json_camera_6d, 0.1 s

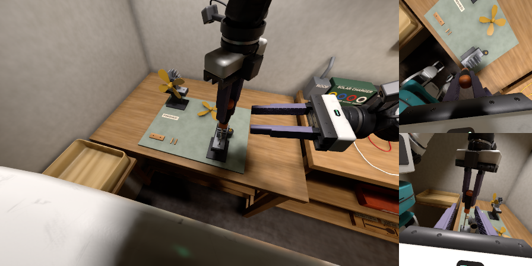R 141 -35 353, -94 -6 33, 25 -77 58, 56. L 71 -53 380, 1 60 80, 72 -56 42, 28. Base. Head 15 53. Camera 554, 0 -60 -80
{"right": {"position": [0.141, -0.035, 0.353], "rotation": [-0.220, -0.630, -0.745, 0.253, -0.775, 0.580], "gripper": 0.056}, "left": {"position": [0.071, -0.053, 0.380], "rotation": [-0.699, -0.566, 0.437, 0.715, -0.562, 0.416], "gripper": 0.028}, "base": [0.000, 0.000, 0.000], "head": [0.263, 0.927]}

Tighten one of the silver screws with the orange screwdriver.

{"right": {"position": [0.141, -0.035, 0.353], "rotation": [-0.221, -0.629, -0.745, 0.253, -0.775, 0.579], "gripper": 0.056}, "left": {"position": [0.070, -0.050, 0.385], "rotation": [-0.545, -0.666, 0.510, 0.838, -0.439, 0.322], "gripper": 0.019}, "base": [0.000, 0.000, 0.000], "head": [0.264, 0.926]}
